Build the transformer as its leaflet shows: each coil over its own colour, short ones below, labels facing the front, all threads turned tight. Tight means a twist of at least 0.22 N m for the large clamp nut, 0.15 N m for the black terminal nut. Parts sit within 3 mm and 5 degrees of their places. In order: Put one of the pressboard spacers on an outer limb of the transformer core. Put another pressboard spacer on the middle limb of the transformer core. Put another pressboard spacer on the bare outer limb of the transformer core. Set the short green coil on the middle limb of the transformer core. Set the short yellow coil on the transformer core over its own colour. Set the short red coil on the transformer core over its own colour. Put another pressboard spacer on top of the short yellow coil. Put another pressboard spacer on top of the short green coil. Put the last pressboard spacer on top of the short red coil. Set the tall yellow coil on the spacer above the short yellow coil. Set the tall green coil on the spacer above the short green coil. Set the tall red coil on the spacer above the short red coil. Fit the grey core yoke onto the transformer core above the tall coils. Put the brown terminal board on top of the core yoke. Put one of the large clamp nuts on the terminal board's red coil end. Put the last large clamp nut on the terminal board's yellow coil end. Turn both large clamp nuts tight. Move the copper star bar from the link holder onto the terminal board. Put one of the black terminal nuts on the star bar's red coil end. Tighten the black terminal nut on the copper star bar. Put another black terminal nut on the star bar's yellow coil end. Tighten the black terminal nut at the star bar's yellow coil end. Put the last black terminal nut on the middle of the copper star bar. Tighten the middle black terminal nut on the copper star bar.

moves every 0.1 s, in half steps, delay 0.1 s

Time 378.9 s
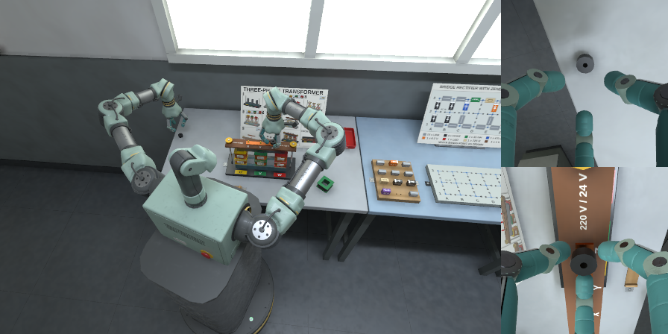C554 R520743461500600499449499414030t500477646i520512646m480512646e562680405 L398771518500600500599500515042t500529647i525485647m474485646e358697461

R501496496501362501500
R501496496501362501500
R503496497501364501500
R501498499501364501500
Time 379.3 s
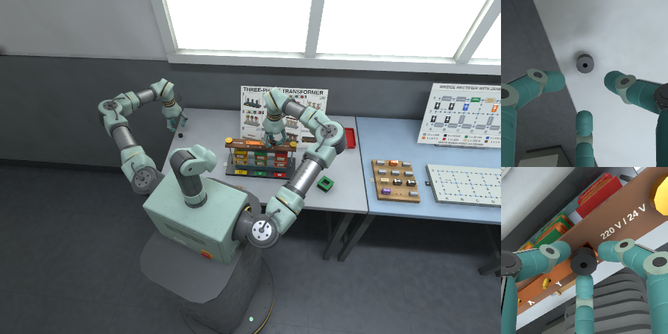C554 R520743461500600499534499406030t500477646i520512646m480512646e561677404 L398771518500600500599500515042t500529647i525485647m474485646e358697461

R501498499501364501500
R501496499503364500500
R501496499503364500500
R501496499501364499500
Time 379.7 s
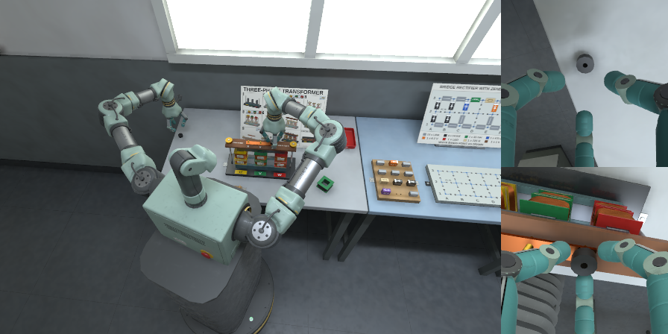C554 R520743461499600500594500466030t500477646i520512646m480512646e561676404 L398771518500600500599500515042t500529647i525485647m474485646e358697461

R500498497500364500500
R500498497500364500500
R500498497500362500500
R501498499501362499500t500507500i496498500m507496500
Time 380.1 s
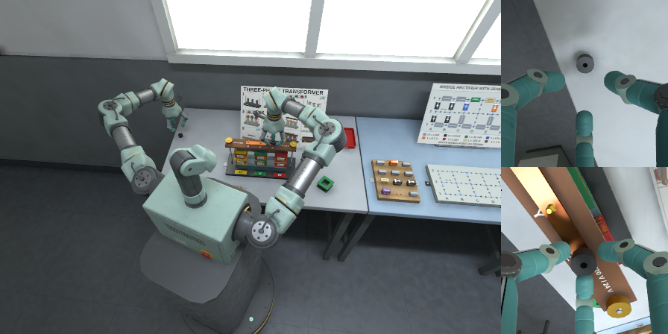C554 R520743461500600500586500551030t500477646i520512646m480512646e560674404 L398771518500600500599500515042t500529647i525485647m474485646e358697461

R500496497500364500500t500509500m508495500
R500496497500390500500t500504500m504498500
R500496497500436500500t500497500i496498500m500500499
R501498499501502501500i496497500m500501499
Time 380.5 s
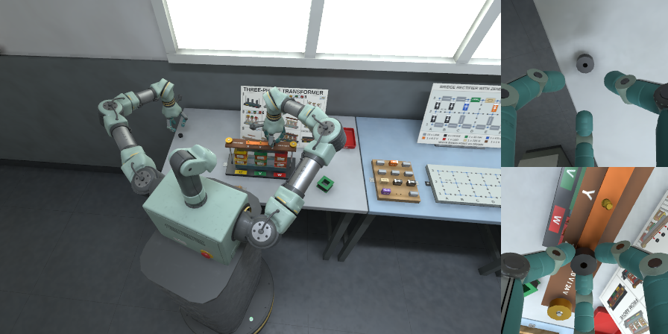C554 R520743461500600500520500598022t500482647i517510646m484509647e559673404 L398771518500600500599500515042t500529647i525485647m474485646e358697461

R503498497501570501500t500502500i500499500m502499500
R503498497500614500500t500508498i495497497m508496497
R503498494500634500500t500512496i489494494m513492494
R501498496500636500500t500515493i484491490m516489490
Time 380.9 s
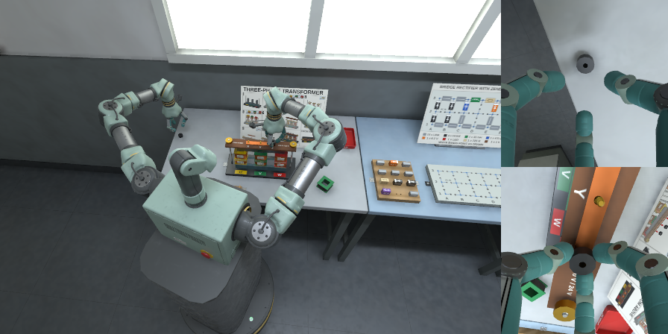C554 R520743461500600500546500589021t500480647i515508646m485510647e560674403 L398771518500600500599500515042t500529647i525485647m474485646e358697461

R501496496501638501500i485492491
R501496496501638501500
R501496496501638501500
R498496496500636500500i487491492
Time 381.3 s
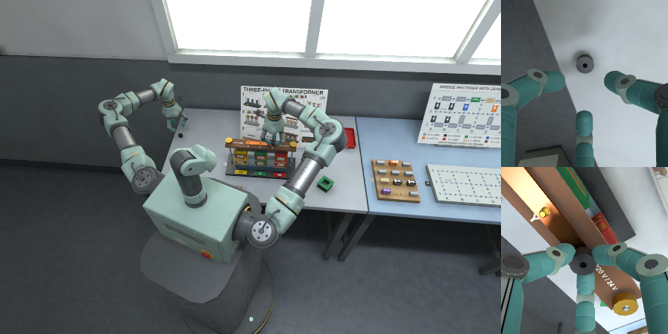C554 R520743461500600500598500521018t500482647i514508646m486509646e561675403 L398771518500600500599500515042t500529647i525485647m474485646e358697461

R498496496500636500500
R498496496500638500500
R500496497501638501500
R500496497501638501500
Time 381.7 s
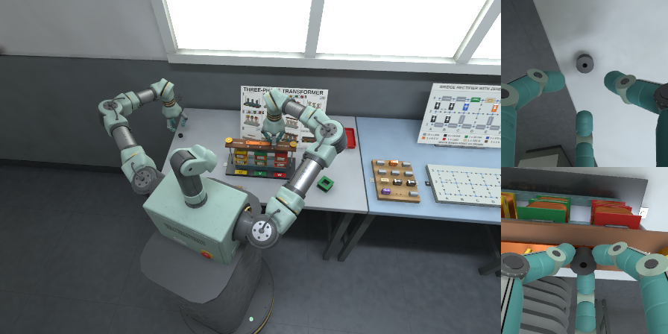C554 R520743461500600500578500438018t500482646i514508646m486510646e561676404 L398771518500600500599500515042t500529647i525485647m474485646e358697461

R500496497501638501500
R500496497500638500500
R500496497500638500500
R499496499500636500500
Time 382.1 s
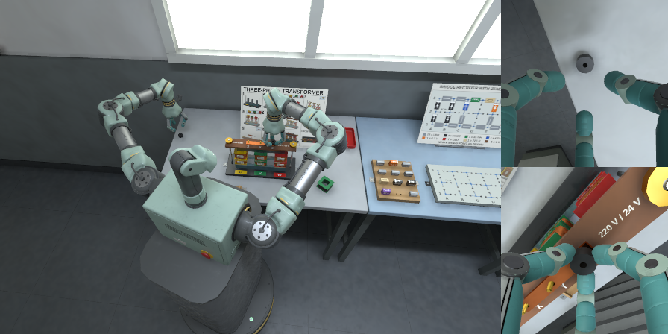C554 R520743461500600501501501400018t500482646i514508646m486510646e562678404 L398771518500600500599500515042t500529647i525485647m474485646e358697461

R500496497501636501500
R500496497501638501500
R501496499500638503500
R501496499499638501500
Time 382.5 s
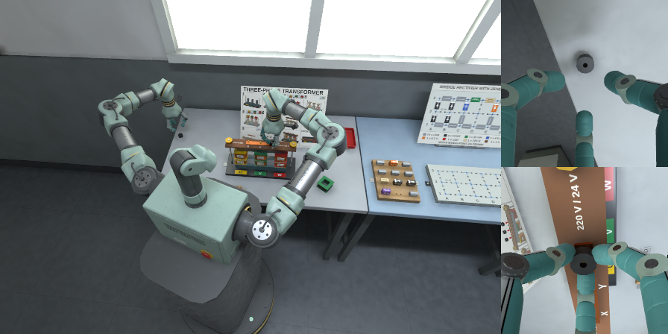C554 R519743461500600501424501436018t500482646i514508646m487510646e563680404 L398771518500600500599500515042t500529647i525485647m474485646e358697461

R501496499499638501500i486492492m514488491
R501496499500638500500e500524508
R501496499500638500500
R501496499500636500500t500507497i493496497m507494496
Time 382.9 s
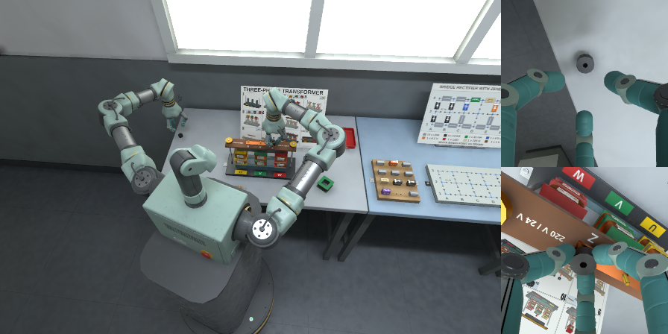C554 R519743461500600500402500519018t500482646i514508646m487509646e563683405 L398771518500600500599500515042t500529647i525485647m474485646e358697461

R501496499501636501500t500501500i500499500m501500500
R501496499501610501500t500499500i501501500m499501500
R501498496500564500500t500498500i502502500m498501500
R501498496500524500500t500497499i502502499m496501499
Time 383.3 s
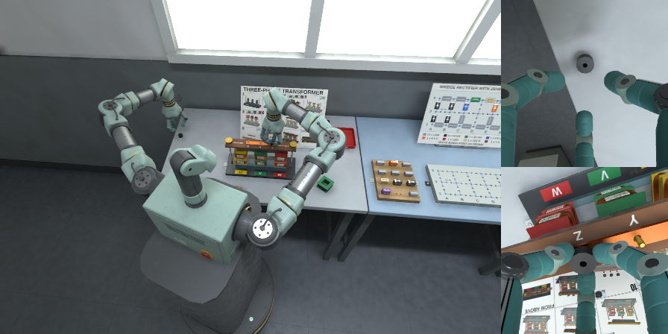C554 R520743461500600501448499585021t500480647i516508646m486511647e564687406 L398771518500600500599500515042t500529647i525485647m474485646e358697461

hold
R500498497m498501500
Rt500499500i502501501m498501501
R500498497500474500500i502501501m498500501
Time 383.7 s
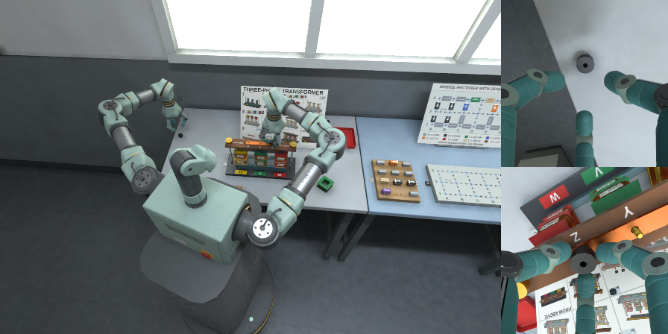C554 R520743461500600501457500590027t500477646i518510645m482512646e564687406 L398771518500600500599500515042t500529647i525485647m474485646e358697461

R501498496500426500500i502501501
R500498494500386500500m498500500
R500496494500368500500
R500498494500364500500
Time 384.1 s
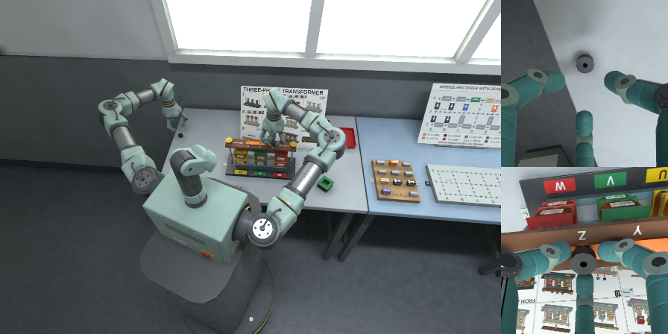C554 R519743461500600500420500559029t500477646i520511646m480512646e564686405 L398771518500600500599500515042t500529647i525485647m474485646e358697461

R500496497501362499500
R500498497501362499500
R501498496501362499500
R501498496500362500500
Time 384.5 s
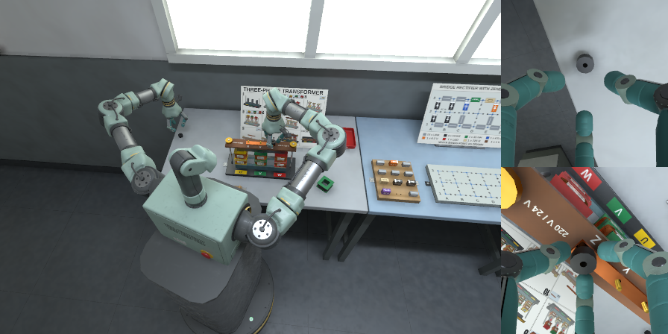C554 R519743461500600501403500475030t500477646i520511646m480512646e563682405 L398771518500600500599500515042t500529647i525485647m474485646e358697461

R503498494500362500500
R501496496501362499500
R501496496501362499500
R503498497501362499500
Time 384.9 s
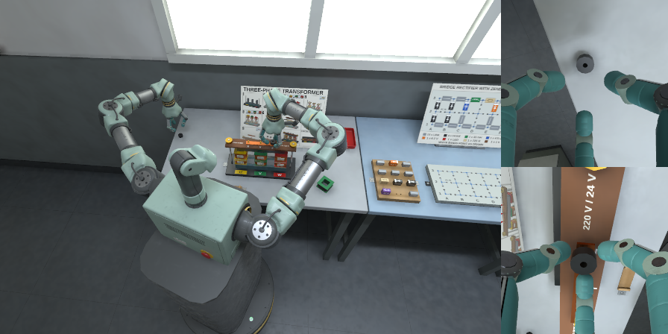C554 R520743461500600501458501409030t500477646i520511646m480512646e563679404 L398771518500600500599500515042t500529647i525485647m474485646e358697461

R503498497500364500500
R503498497500364500500
R501496499500362500500
R501498499501362499500
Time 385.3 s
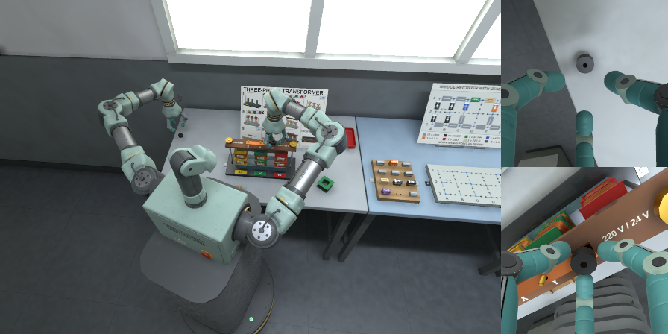C554 R520743461499600500543501410030t500477646i520511646m480512646e562677404 L398771518500600500599500515042t500529647i525485647m474485646e358697461

R501498499501362499500
R500498497501362499500
R503496497500362500500
R503498497500362500500
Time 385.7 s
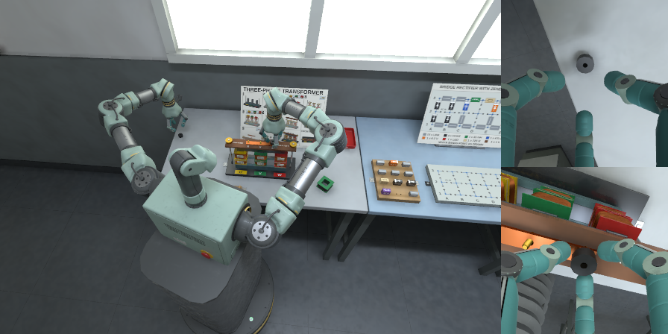C554 R520743461500600501597500477030t500477646i520511646m480512646e561676403 L398771518500600500599500515042t500529647i525485647m474485646e358697461

R501498499500362500500
R499498499501362499500
R499498499501362499500
R500498497500364500500t500504500i496498500m504497500
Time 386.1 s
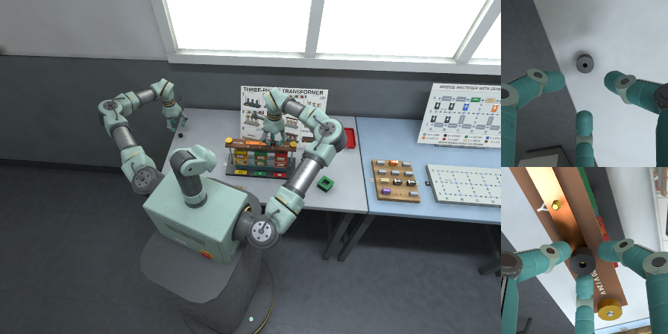C554 R520743461500600501579500561030t500477646i520511646m480512646e560674403 L398771518500600500599500515042t500529647i525485647m474485646e358697461

R500498497500364500500
R500496497500390500500t500505500i496498500
R500496497501436499500t500499500i496497500m504498500
R501496496500502500500i496498500m504498500
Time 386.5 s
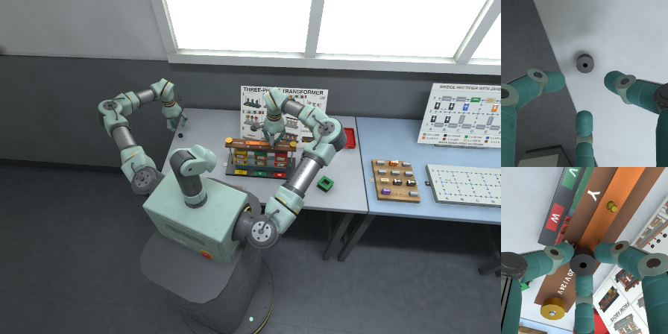C554 R520743461500600500513500599022t500480647i516509647m483509647e560673403 L398771518500600500599500515042t500529647i525485647m474485646e358697461

R503498497500568500500t500502500i499500500m501500500
R503498497500614500500t500507497i494496496m507496496
R501498496500634500500t500512495i487493492m512492492
R501498496501638501500t500514493i484491490m516490490
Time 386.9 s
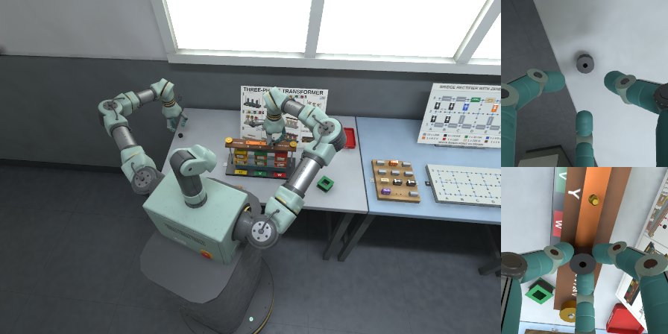C554 R520743461500600500554500584020t500480647i515508646m485510646e560673403 L398771518500600500599500515042t500529647i525485647m474485646e358697461

R501496496501640501500m515490491
R501496496501640501500i485491492
R500496494500638500500t500513495
R500496494500638500500
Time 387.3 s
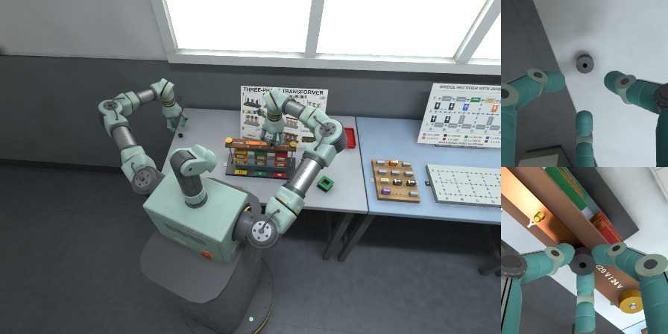C554 R520743461500600500599500510018t500481646i514508646m486509646e561675403 L398771518500600500599500515042t500529647i525485647m474485646e358697461

R498496496500638503500
R498496496501640501500
R500496497500640500500
R500496497500638500500
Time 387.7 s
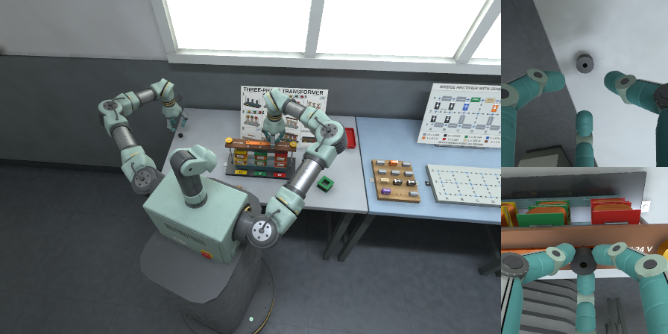C554 R520743461500600501570500429018t500482646i514508646m486510646e561676403 L398771518500600500599500515042t500529647i525485647m474485646e358697461

R500496497501638501500
R500496497501638501500
R500498497499640501500
R500496497499640501500
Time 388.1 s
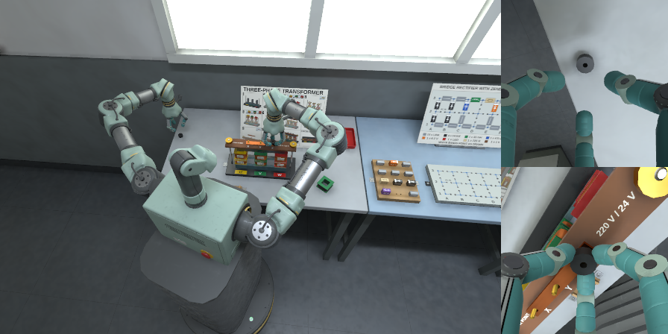C554 R520743461500600501489501401018t500482646i514509646m486510646e562678404 L398771518500600500599500515042t500529647i525485647m474485646e358697461

R499496499500640500500
R499498499500638500500
R499498499501638501500
R501496499501638501500
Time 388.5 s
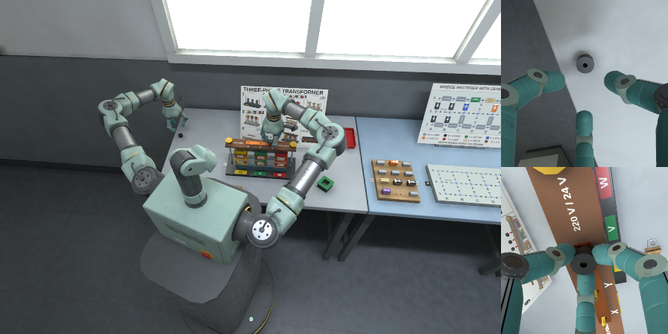C554 R519743461500600500416500446018t500482646i514508646m486510646e562680404 L398771518500600500599500515042t500529647i525485647m474485646e358697461

R501496499501638501500t500513494i485491491m513490492
R501498499500640500500
R501498499499640501500e500526508
R501496499500640503500t500507497i492495496m507495496
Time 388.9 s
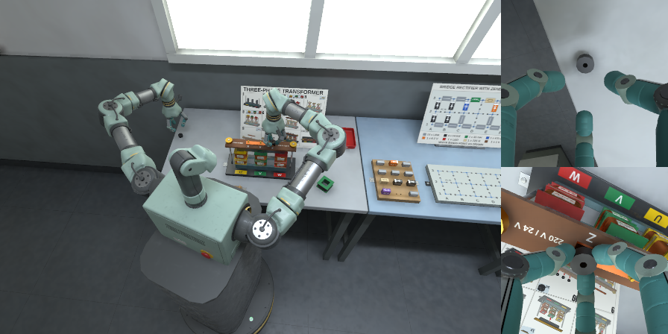C554 R519743461501600500405500532018t500482646i514508646m486510646e563683405 L398771518500600500599500515042t500529647i525485647m474485646e358697461

R501496499501638501500t500501500i500500501m501500500
R501498499500612500500t500499500i501501500m499501500
R500498497500564500500t500497500i502501500m498501500
Rt500497499i503502499m497501499
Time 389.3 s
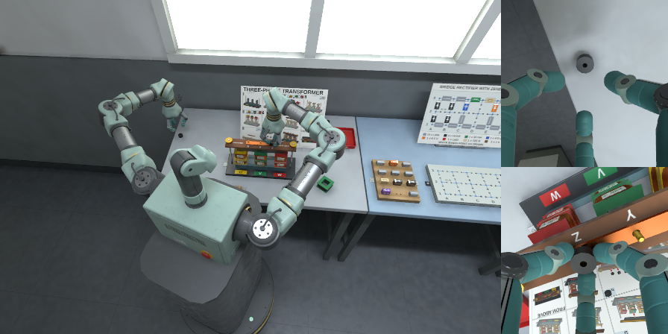C554 R520743461500600500457500590022t500480647i516509647m485511646e563687406 L398771518500600500599500515042t500529647i525485647m474485646e358697461

Rm497501500
R501498496t500498500
Rt500499500i502502500m498501500
Rm498500500
Ri502501500
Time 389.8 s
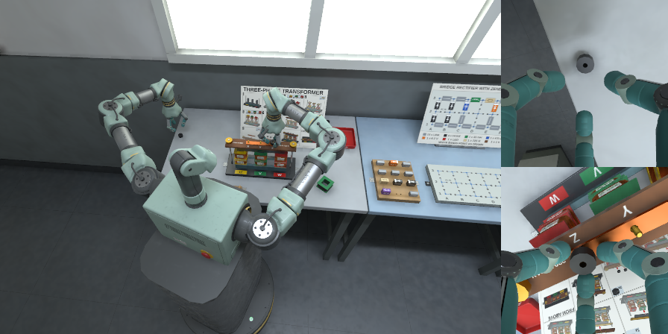C554 R520743461500600500461500592029t500477646i519511646m481512646e564687406 L398771518500600500599500515042t500529647i525485647m474485646e358697461

R501498496
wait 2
R501496496500452500500
R501496496500402500500
R500496497501368499500
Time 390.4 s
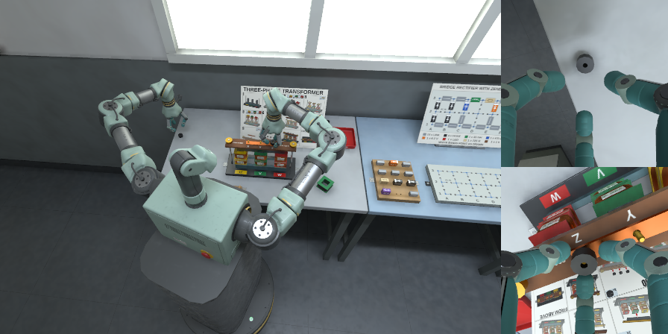C554 R520743461500600500446500584030t500477646i520512646m481512646e564687406 L398771518500600500599500515042t500529647i525485647m474485646e358697461

R498498496501362499500
R498498496500362500500m499500500
R500498494500362500500
R501498496500362500500
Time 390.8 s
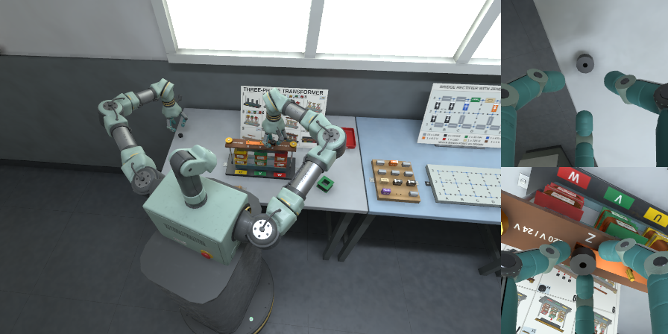C554 R519743461500600500401500511031t500477646i520512646m480512646e563683405 L398771518500600500599500515042t500529647i525485647m474485646e358697461

R501496496501362499500
R503498494501362499500
R501498496501360499500
R501498496500360500500
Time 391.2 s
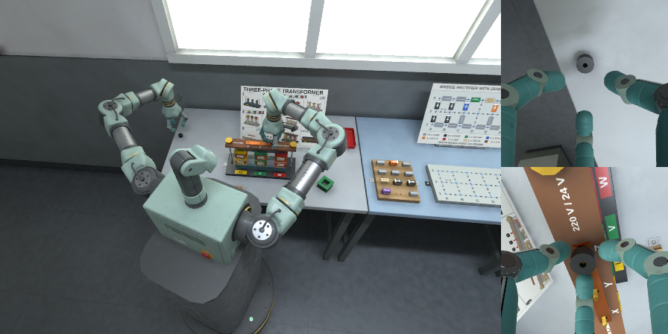C554 R519743461500600501429501430031t500477646i520512646m480512646e563680404 L398771518500600500599500515042t500529647i525485647m474485646e358697461

R503498497500362500500
R503496497500362500500
R503496497501362499500
R503496497501360499500
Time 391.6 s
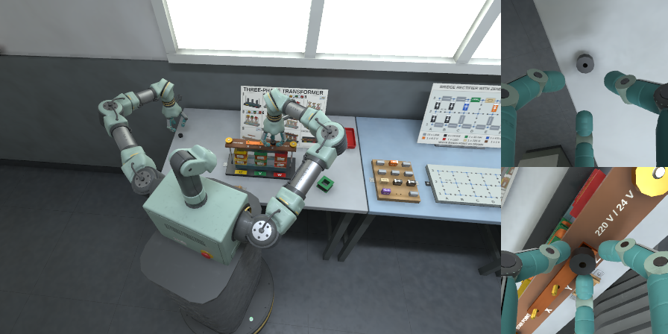C554 R520743461500600500510500400031t500477646i520512646m480512646e562678404 L398771518500600500599500515042t500529647i525485647m474485646e358697461

R503498497501362499500
R503498497500362500500
R501498499500362500500
R501498499500360500500
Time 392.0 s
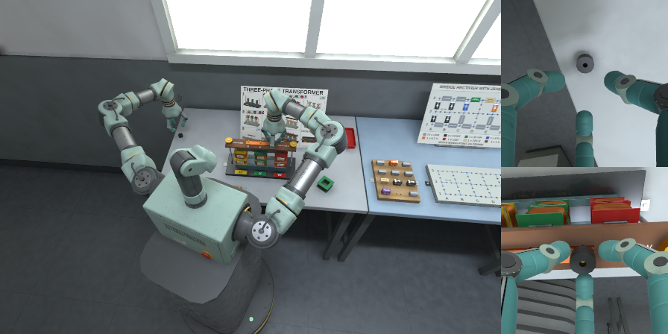C554 R520743461500600500584500445031t500477646i520512646m480512646e561676403 L398771518500600500599500515042t500529647i525485647m474485646e358697461

R500498497501360499500
R500498497501362499500
R500498497501362499500
R501498499500362500500
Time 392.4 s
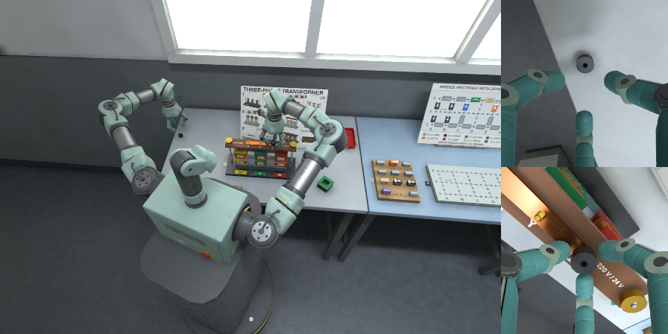C554 R520743461500600501595500531031t500477646i520512646m480512646e561675403 L398771518500600500599500515042t500529647i525485647m474485646e358697461

R500498497500362500500t500504500i497498500m502498500
R499496499500362500500t500507500i494496500m506496500
R499496499501368499500t500506498i492496497m507496497
R500496497501410499500t500502500i498499500m501500500
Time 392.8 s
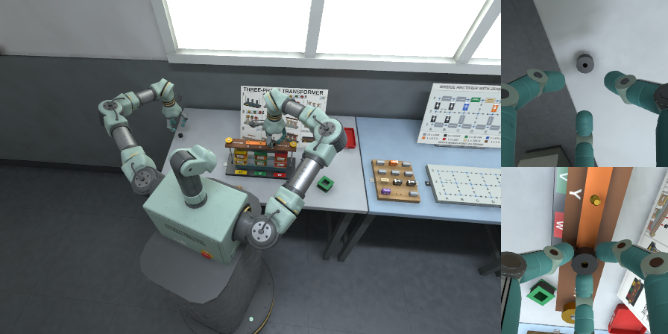C554 R520743461500600500536500593023t500481647i517510646m483510646e560674403 L398771518500600500599500515042t500529647i525485647m474485646e358697461

R501498499500466500500t500502500i499499500m501500500
R503496497500538500500t500511496i488492494m513494494
R503498497500594500500t500520490i477486485m524487486
R501498496500626500500t500518490i478487486m521488487
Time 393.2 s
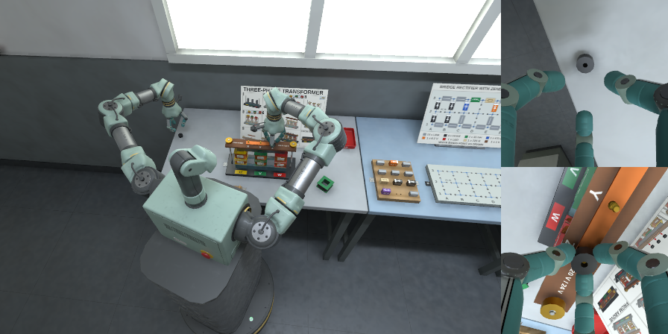C554 R520743461500600500525500597019t500482646i515508646m485509645e560673403 L398771518500600500599500515042t500529647i525485647m474485646e358697461

R501498496500634500500i478488486
R501496496501636501500t500519489i476487484m521487486
R503496497501636501500t500521488i473485481m524486483
R503496497501636501500t500522487i472484480m525485482
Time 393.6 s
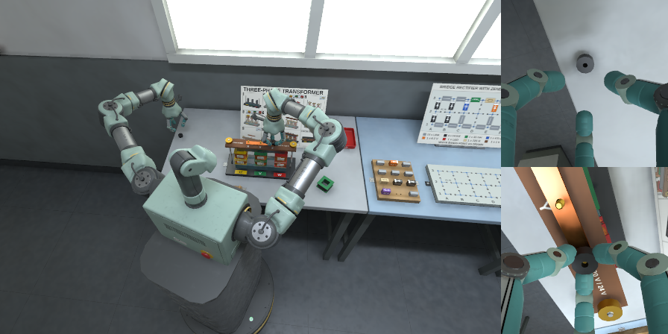C554 R520743461500600500590500544017t500483646i515508646m486508645e560674403 L398771518500600500599500515042t500529647i525485647m474485646e358697461

R503496497500636500500
R501496496500638500500
R501496496501638501500
R501496496501636501500
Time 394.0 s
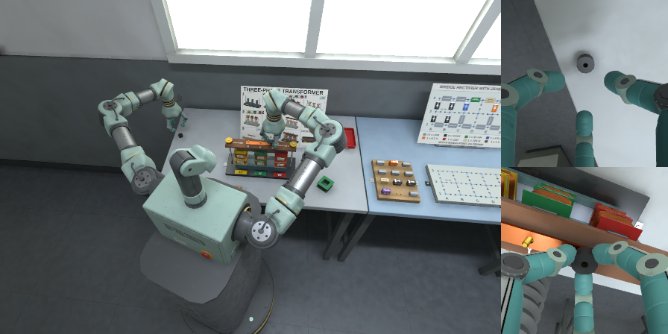C554 R520744461500600500591500459017t500483646i515508646m486507645e561675403 L397771518500600500599500515042t500529647i525485647m474485646e358697461

R501496496501636501500
R501496496499636501500
R501496496499638501500
R501496496499638501500
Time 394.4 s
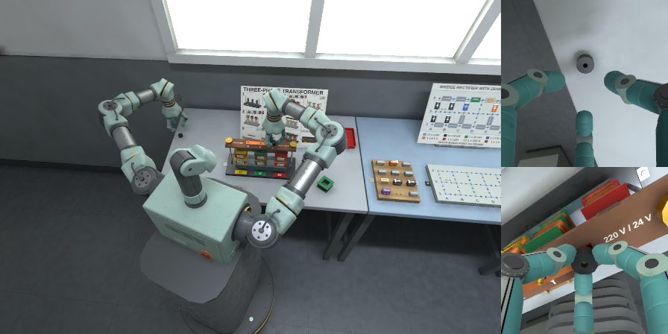C554 R520744461500600500527501404017t500483646i515508645m486507645e562677403 L398771518500600500599500515042t500529647i525485647m474485646e358697461

R501496496500636500500
R501496496500636500500
R500496494500636500500
R500496494500638500500
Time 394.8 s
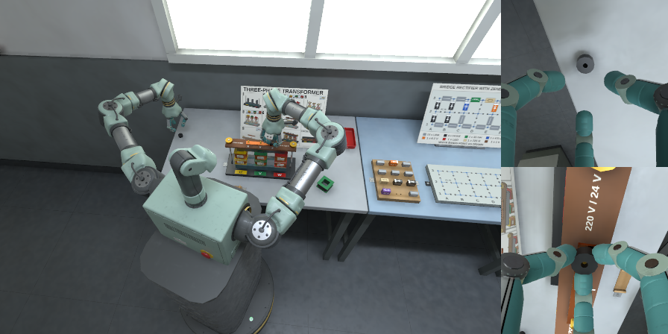C554 R519744461500600501443500418017t500483646i515508645m486507645e562679404 L398771518500600500599500515042t500529647i525485647m474485646e358697461

R500496494501634501500
R500496494501622501500
R500496494499608501500
R500496494499592501500
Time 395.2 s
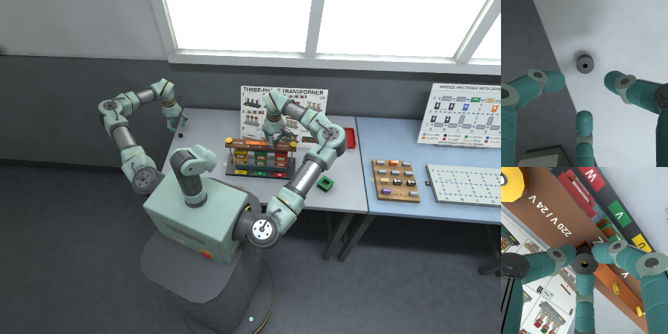C554 R520744461500600501401500486017t500483646i516507646m487509645e563681404 L398771518500600500599500515042t500529647i525485647m474485646e358697461

R500496494499578501500
R500496494500572500500i470488480m521482483
R498496496500568500500t501520489i473492483m518481485
R500496497500568500500t501515492i477497488m511482490
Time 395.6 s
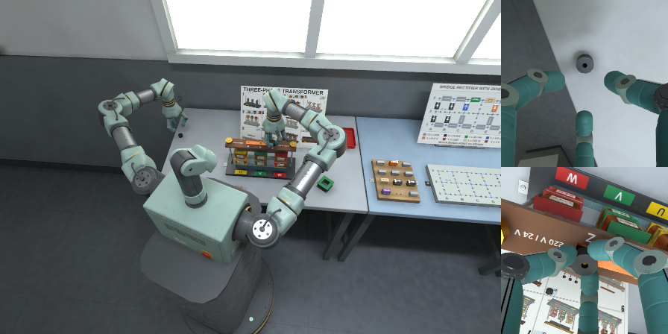C554 R520744461500600500407500536017t500484645i517502645m490513645e563683405 L398771518500600500599500515042t500529647i525485647m474485646e357697461

R500496497501568501500t501517491i474498486m513478488
R500496497501568501500t501519489i471498484m515475485
R500496497501568501500t501522487i468497481m517473482
R500496497500570500500t501522488i468498481m516472482
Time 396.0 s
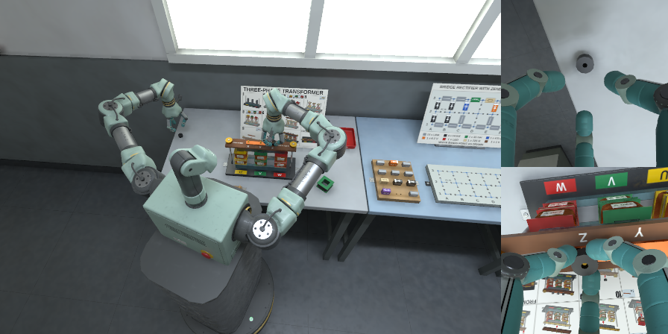C554 R520744461500600501430500572017t500484645i516501645m490514645e564685405 L398771518500600500599500515042t500529647i525485647m474485646e358697461

R501494499500566500500t501522488i468499481m516471482
R500494500500546500500t501521488i467501482m515469482
Rt501521488m514468482
Rt501521488i466503481m513467481
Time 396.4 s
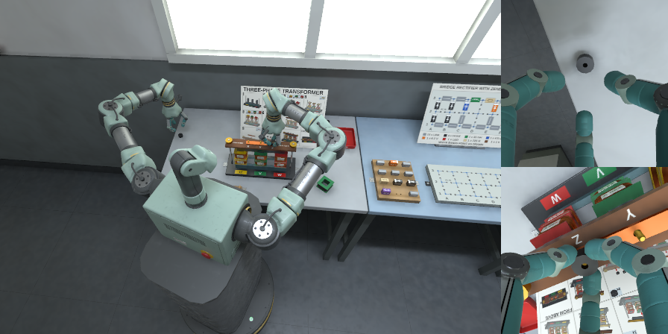C554 R520744461501600500459500591017t500484645i516500644m491514644e564686405 L398771518500600500599500515042t500529647i525485647m474485646e358697461

Rt501522488i466504482m513466481
Rt502522487i466505481m513465480
Rt501517491i472503486m512473486
Rt500506498i492499497m506492497
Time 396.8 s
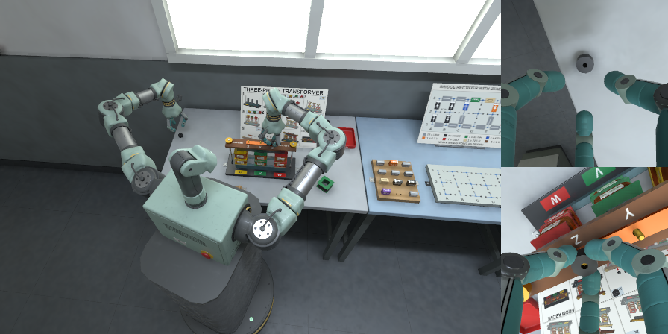C554 R520744461501600500460500591017t500484645i516500644m490514644e563686406 L398771518500600500599500515042t500529647i525485647m474485646e358697461

Rt500499500i501500500m500501500
Rt500498500i501501500m498501500
R500496497t500497499i501503500m496501500
Rt500497499i502504500m495501500
